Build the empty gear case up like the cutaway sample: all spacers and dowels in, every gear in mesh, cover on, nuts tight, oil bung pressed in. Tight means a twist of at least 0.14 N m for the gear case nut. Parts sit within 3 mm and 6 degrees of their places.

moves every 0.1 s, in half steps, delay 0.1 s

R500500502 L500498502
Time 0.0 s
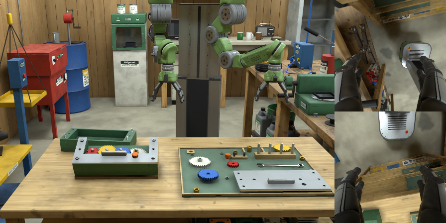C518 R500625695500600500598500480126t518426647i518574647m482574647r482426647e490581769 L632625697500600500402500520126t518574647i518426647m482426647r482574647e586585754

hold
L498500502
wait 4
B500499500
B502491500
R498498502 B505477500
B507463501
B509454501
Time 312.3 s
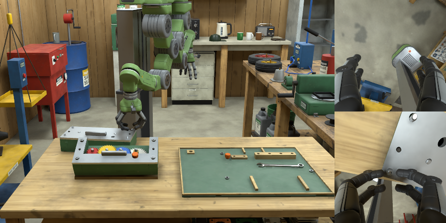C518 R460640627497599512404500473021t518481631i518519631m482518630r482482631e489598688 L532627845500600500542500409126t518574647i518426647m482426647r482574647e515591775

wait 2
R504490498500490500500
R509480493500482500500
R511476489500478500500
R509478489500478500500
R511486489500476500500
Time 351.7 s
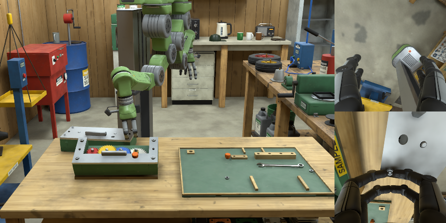C518 R463639599512599499508500600008t518488630i518512630m482507627r482494627e483592670 L532627845500600500541500409126t518574647i518426647m482426647r482574647e515591775

R494502485500608500500t500503498i500494497m500499500r500501500
R490502487500606498500t500502499i500496498m500501501r500499501
R489502489500606500500t500501500i500497499m500502501r500498501
R487502491500608500500m500502501r500498501
R485502494500608500500t501500500i500498500m500502501r500498501
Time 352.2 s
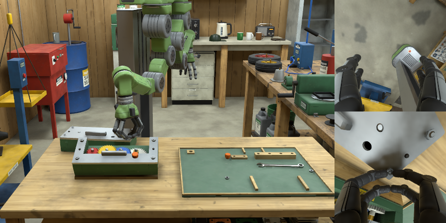C518 R461639595507599490584500554008t518488630i518512630m482508628r482493628e483599671 L532627845500600500542500409126t518574647i518426647m482426647r482574647e515591775

R484502498500606500500m500502501r500498501
R484502502500606500500i500499500
R484502504500608500500
R485502508500608500500t499501500i500497499m500499500r500501500e502506496
R487502512500606500500t499502499i500496498m500498499r500502499e502502496
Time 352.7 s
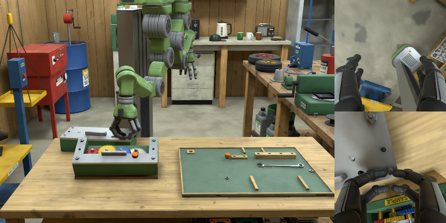C518 R456639595494599490585500447009t519487630i518512630m482510629r482491629e483604670 L532627845500600500542500409126t518574647i518426647m482426647r482574647e515591775

R489502513500608502500t500503499i500495498m500497499r500503499
R492502515500608502500
R496502517500606500500r500501499
R500502516500606500500
R502502516500608500500t500501499i500497498m500501500r500499500
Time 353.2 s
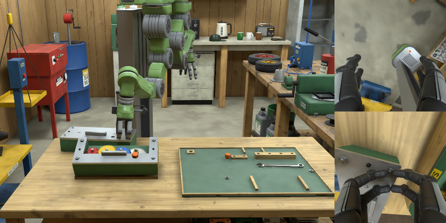C518 R454639599488599500499500400009t519488630i518512630m482508629r482493629e483605668 L532627845500600500541500409126t518574647i518426647m482426647r482574647e515591775

R506502515500608500500t500501500i500497499m500502501r500498501
R510502515502608500500i500498499
R512502513502606500500i500497499m500501500
R513502511500606500500t500502500m500499500r500501500
R513502507500600500500i500497499r500501500
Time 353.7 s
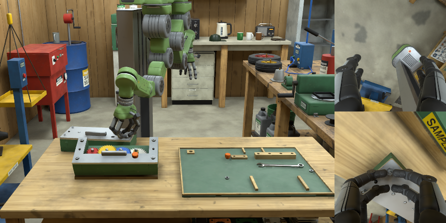C518 R456639603494599511414500449009t519487630i518512630m482509629r482491629e482599667 L532627845500600500541500409126t518574647i518426647m482426647r482574647e515591775

R508502503500562500500t500501500i500499500m500499500
R504502502500522500500t500499500i500501500m500501500r500499500
Rt500498500i500502500m500503500r500498500
Rt500497500i500502500m500504500r500497500
Rt500497500i500503500m500504500r500496500
